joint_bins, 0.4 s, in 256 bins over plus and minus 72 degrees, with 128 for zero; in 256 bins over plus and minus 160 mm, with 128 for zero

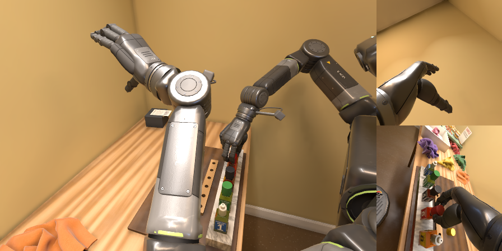R joints 137 27 -119 114 125 -33 -16, 409 17 140, 4 -1 -100, 11 99 0, 22, tips 15 28 124, 24 64 125, 6 66 125, -10 43 56, -22 42 51. L joints 103 59 -55 113 20 -56 61, 604 274 488, 94 0 -34, -34 0 -94, 96, tips 15 12 123, 21 -106 124, 4 -106 125, -13 -107 122, -28 -104 102. Torso joints 173. Camera 199 527 574, 55 -68 -49, -78 -62 -2

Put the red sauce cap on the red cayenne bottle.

168 93 92 140 121 168 199 17 128 128 128 128 128 128 128 128 128 128 128 128 128 128 128 128 128 128 128 128 128 128 255 128 128 128 128 128 128 128 128 128 128 128 128 128 128 128 128
